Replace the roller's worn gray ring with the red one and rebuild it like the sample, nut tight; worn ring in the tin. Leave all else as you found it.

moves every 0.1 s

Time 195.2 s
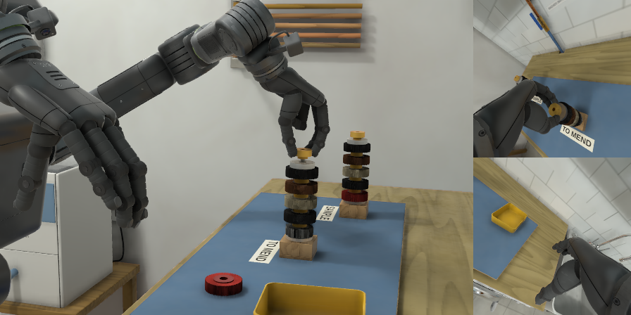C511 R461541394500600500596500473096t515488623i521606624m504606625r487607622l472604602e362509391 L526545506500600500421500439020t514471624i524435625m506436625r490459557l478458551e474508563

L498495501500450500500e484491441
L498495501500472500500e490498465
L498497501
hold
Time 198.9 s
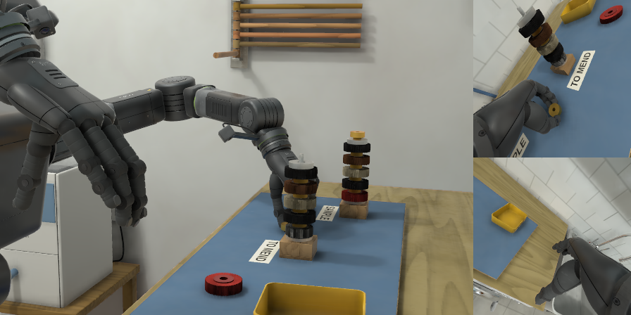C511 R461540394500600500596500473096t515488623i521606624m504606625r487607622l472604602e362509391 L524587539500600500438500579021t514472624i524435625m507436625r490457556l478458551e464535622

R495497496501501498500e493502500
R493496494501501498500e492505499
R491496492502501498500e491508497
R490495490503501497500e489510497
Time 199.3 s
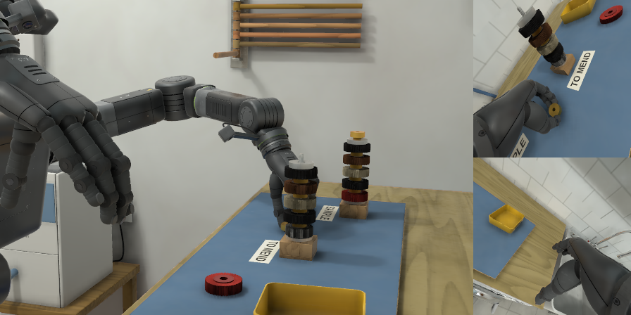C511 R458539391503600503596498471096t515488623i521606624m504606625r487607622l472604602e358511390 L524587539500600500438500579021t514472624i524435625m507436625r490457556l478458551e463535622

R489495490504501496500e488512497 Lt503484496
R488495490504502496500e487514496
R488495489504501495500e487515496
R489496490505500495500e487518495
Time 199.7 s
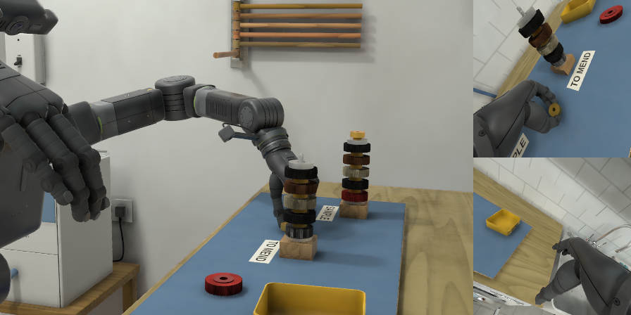C511 R454538386511599510595493469096t515488623i521606624m504606625r487607622l472604602e352518388 L524587539500600500438500579021t515472624i524435625m507436625r490457556l478458551e464535622

R489497491506500495500e489521495
R490498492506499494500e490523495
R492499494506498493500e492525494
R494499496506497493500e495525494
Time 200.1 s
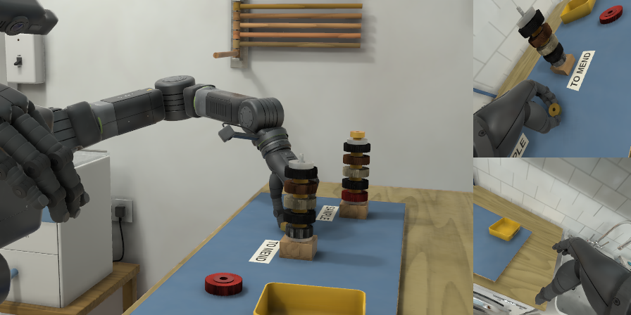C511 R450537383520596520594486470096t515488623i521606624m504606625r487607622l472604602e348528386 L524587539500600500438500579021t515472624i524435625m507436625r490457556l478458551e464535622

R496500499506496494500e498526494
R499500502507495494500e503527493
R503499505507493493500
R507499509506492493500e511526493
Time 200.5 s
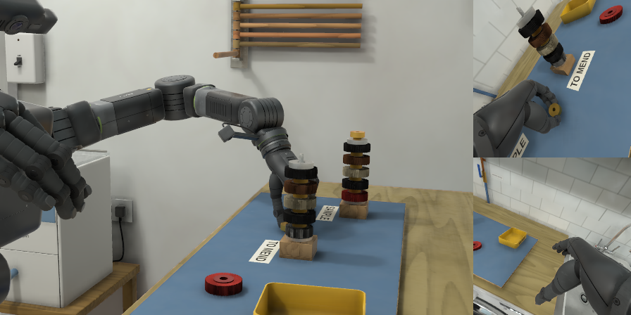C511 R451537385528591531595479477096t515488623i521606624m504606625r487607622l472604602e349539383 L524587539500600500438500579021t515472624i524435625m507436625r490457556l478458551e464535622

R511499513506491494500e518527492
R516499517506491494500e524525492
R520498521506490495500e528521493 Le501500500
R524498527506489497500e534515493
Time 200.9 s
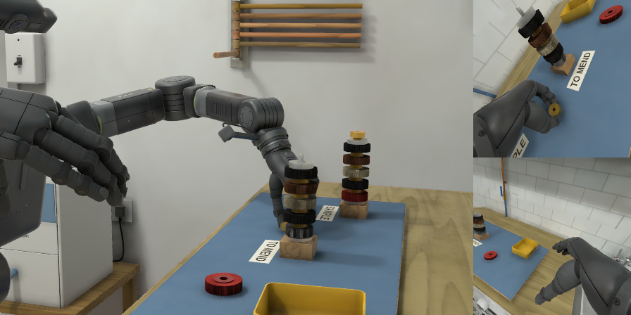C511 R459537393529585544596473489096t515488623i521606624m504606625r487607622l472604602e359550380 L524587539500600500439500579021t515472624i524435625m507436625r490457556l478458551e464535622

R527497534505489499500e540510495 Le499500499
R530495541504488500500e546507497 Lt503484495m500504499
R531492545502488501500e548499500
R529491548499488502500e548492503
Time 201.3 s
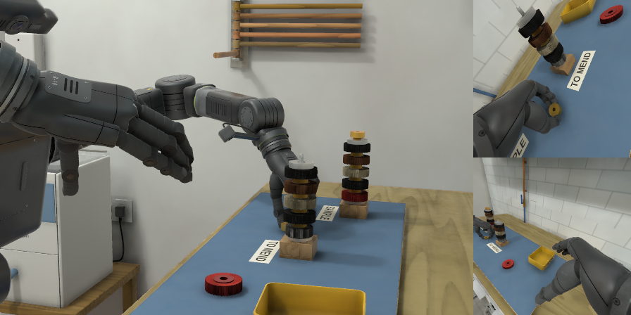C511 R472535411519583552597475505096t515488623i521606624m504606625r487607622l472604602e378553378 L524587539500600500438500579021t515472624i524435625m507436625r490457556l478458551e463535622

R525489551497489503500e545486505
R522487552495490503500e543480508
R519487551493490503500e541476511
R515486550491491503500e538471514
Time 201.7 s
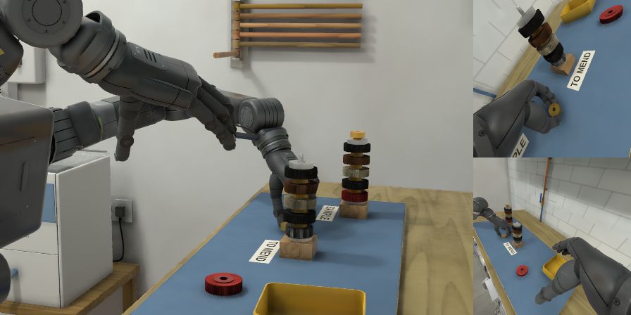C511 R481530433506588546596481523096t515488623i521606624m504606625r487607622l472604602e397545382 L524587539500600500438500579021t515472624i524435625m507436625r490457556l478458551e463535622

R511488547490493502500e531470515
R508488544489495502500e525467516
R506489540488496502500e523466518
R504490535488497501500e519468519
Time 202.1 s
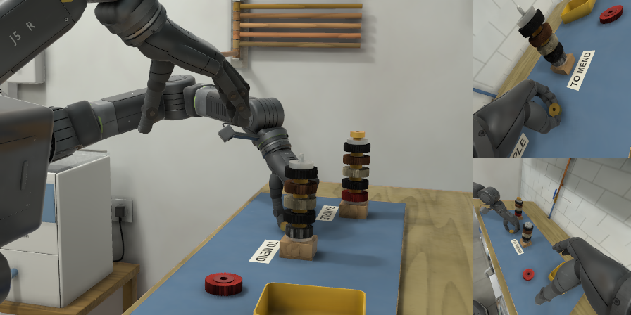C511 R484526451500595530594490533096t515488623i521606624m504606625r487607622l472604602e409530389 L524587540500600500438500579021t516472624i524435625m507436625r490457556l478458551e463534622

R502491531488498500500e513469518
R501493526488499500500e511470519
R501493522489500500500e509474518
R500493519490500500500e506476517
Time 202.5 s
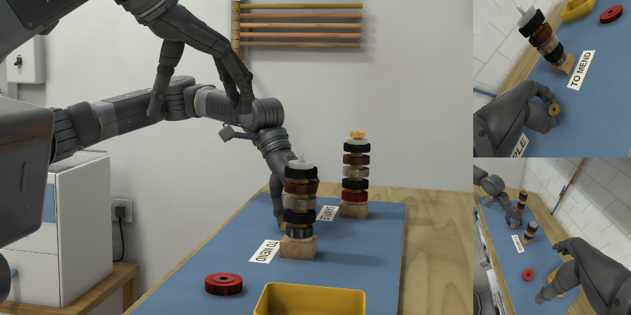C511 R485523461499599513594496535096t515488623i521606624m504606625r487607622l472604602e415517397 L524587540500600500438500579021t516472624i524435625m507436625r490457556l478458551e463535622

R499494516491501499500e504479515
R499496512493501499500e502483512 Lt501484496
R498497508494501500500e501486510
R498497505495501500500e501490508
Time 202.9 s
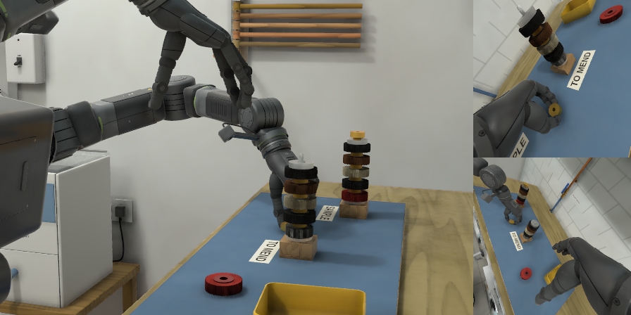C511 R485522466499600502594500534096t515488623i521606624m504606625r487607622l472604602e416509403 L524587540500600500438500579021t515472624i524435625m507436625r490457556l478458551e463535622

R499497504497500499500e502494506
Re501497503
R499499500500500500500
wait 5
R498498499
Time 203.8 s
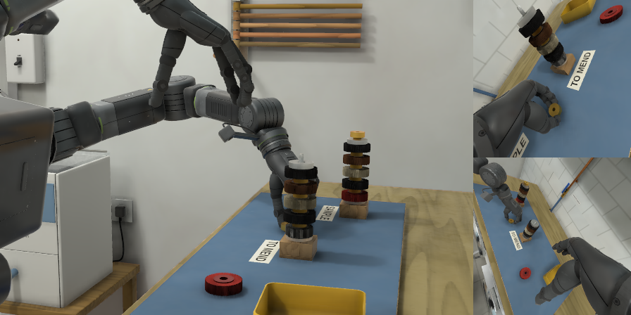C511 R485522466500600500594500534096t515488623i521606624m504606625r487607622l472604602e416507405 L524587540500600500438500579021t515472624i524435625m507436625r490457556l478458551e463535622

hold
hold
hold
R507502508500501500500t500505501i500495501m500495500r500495500l500497502
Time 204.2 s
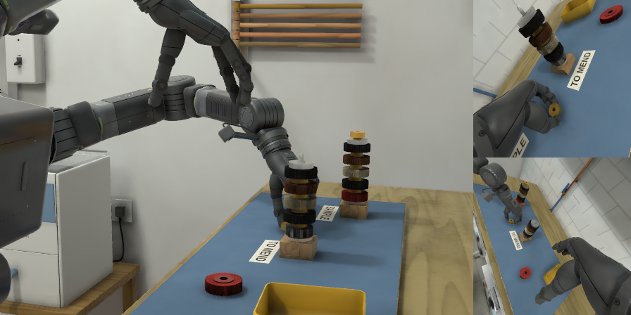C511 R485521467500600500594500534096t515488623i521605624m504606625r487606622l472604602e416507405 L524587540500600500438500579021t515472624i524435625m507436625r490457556l478458551e463535622

R517505518501503500500t500510501i500490501m500489500r500489500l500492504
R527508528501504500500t500511501i500488501m500488500r500488500l500491504
R532510533501505500500t500513500i500488500m500488500r500488500l501492504
R534510535502505500500t500506501i500498500m500499500r500495500e526496533
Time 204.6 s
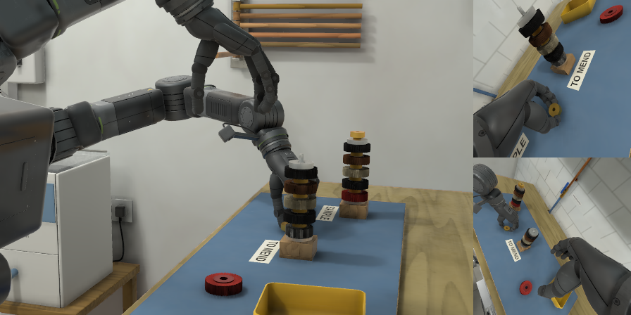C511 R498525479499600502596500528073t515503624i521590626m504592625r488591622l472594607e425506414 L524587540500600500438500579021t515472624i524435625m507436625r490457556l478458551e463535622

R533510534502505500500t501525499i500488500m500493500r500495500l500495502e524497535
R533510534502506500500t500502500i500497500m500496500e525500538
R534510534502506500500t501519498i500490500m500493500l500498501e525503541 Lt503484495i498511496
R533509533502505499500t499491500i500502500m500499500r500498500l500499500e522503542
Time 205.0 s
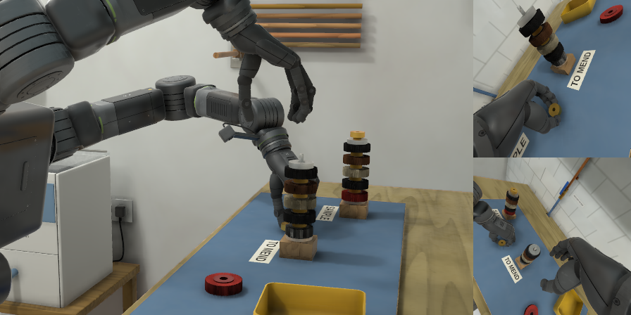C511 R513530495498600505598501520052t516518624i521583626m504586625r488588622l472591609e436506431 L524587540500600500438500579021t515472624i524435625m507436625r490457556l478458551e463535622

R532512532502505499500i500503500r500499500
R528517528502504499500r500501500
R522525522501503499500r500501500
R512533511l501499501
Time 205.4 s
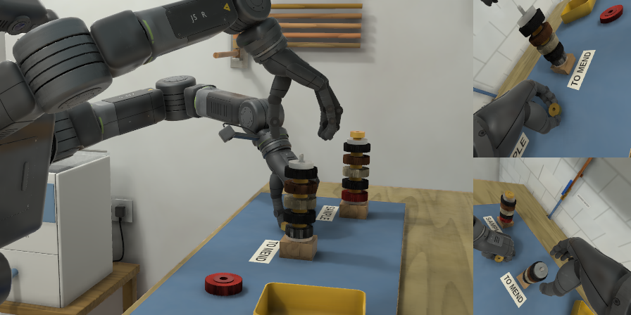C511 R525540506499600506599500514065t514507625i521587626m504587625r488588622l472590609e444510447 L524587540500600500438500579021t515471624i524435625m507436625r490457556l478458551e463535622

R503537503500501500500
R499531499l500501500
R498522499l500501500e502506495
R498512499
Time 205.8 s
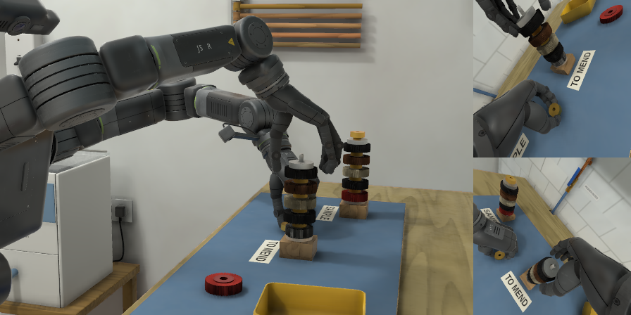C511 R525553507499600506599500514066t514507625i521587626m504587625r488588622l473590609e446516444 L524587540500600500438500579021t515472624i524435625m507436625r490457556l478458551e463535622

R499503499
R499500500
R499500499
hold
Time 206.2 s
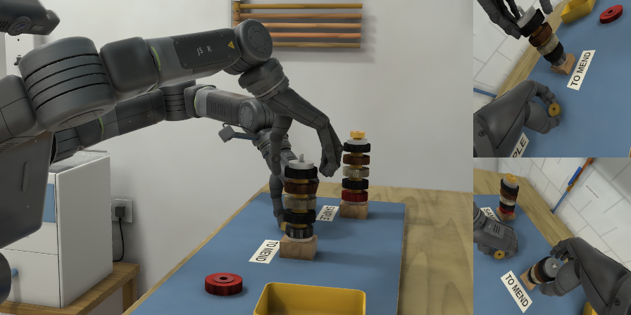C511 R525553507499600506599500514066t514507625i521587626m504587625r488588622l473590609e446516444 L524587540500600500438500579021t515472624i524435625m507436625r490457556l478458551e463535622

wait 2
Rt501503500i500496500m500494500r500495500l500495500
Rt501509500i500491500m500489500r500489500l500489500
Rt500510500i500489500m500488500r500488500l500488500
Rt500510500i500490500m500495500r500490500l500496500
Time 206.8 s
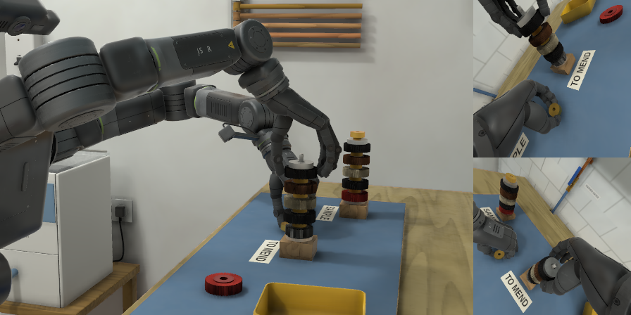C511 R525553507499600506599500514050t515513625i521579626m504578625r488579622l473579609e446516444 L524587540500600500438500579021t515472624i524435625m507436625r490457556l478458551e463535622

Rt500497500i500498500m500500499l500496500
Rt500503499i500498499m500499499r500496500l500496500
Rt501510499i500495499m500497500
Rt501515498i500493499m500496500
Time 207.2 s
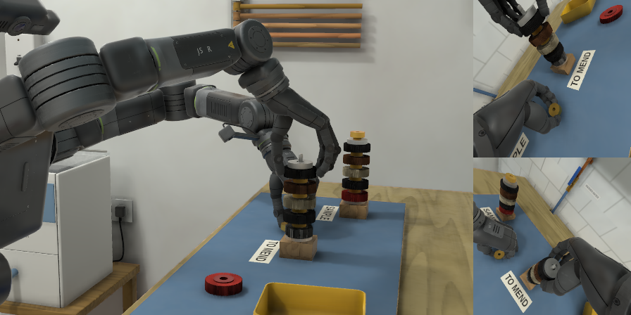C511 R525553507499600506599500514049t515513625i521577625m504577625r488572622l473575609e446516444 L524587540500600500438500579021t515472624i524435625m507436625r490457556l478458551e463535622

hold
Rt501515498i499490499m500493499r500497500l500497500
hold
hold
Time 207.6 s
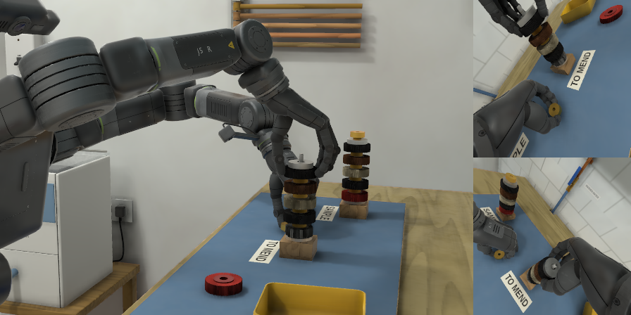C511 R525553507499600506599500514047t516515625i521577626m504577626r488570622l473572609e446516444 L524587540500600500438500579021t515472624i524435625m507436625r490457556l478458551e463535622

hold
hold
R498498500
R498497500
R499489499
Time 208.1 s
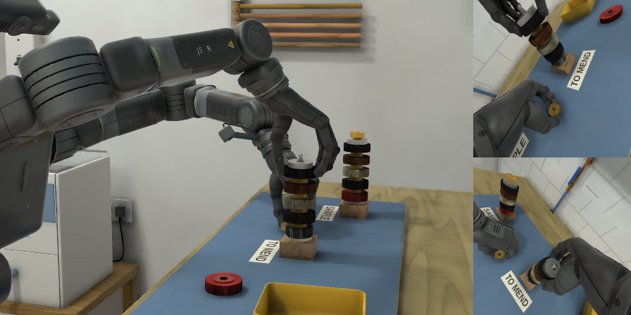C511 R525553507499600506599500514047t516515625i521577626m504577626r488569622l473571609e446516444 L524587540500600500438500579021t515472624i524435625m507436625r490457556l478458551e463535622

R499478499
R498469499
R498462498
R496463488
